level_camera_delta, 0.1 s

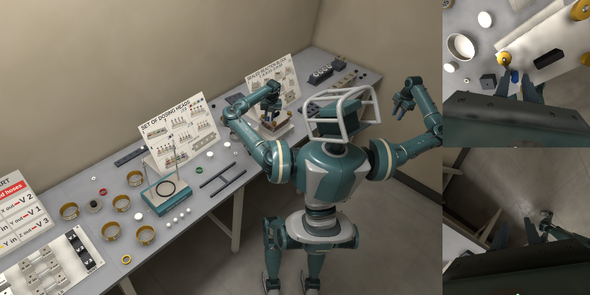R 943 1072 1316, 0 100 0, 23 0 -97, 33. L 268 1125 1355, 0 100 -1, 100 0 -3, 24. Base. Camera 2094, 0 71 71, 100 0 0

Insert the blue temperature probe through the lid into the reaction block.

R500500500500500500500 L500487500 B500500500
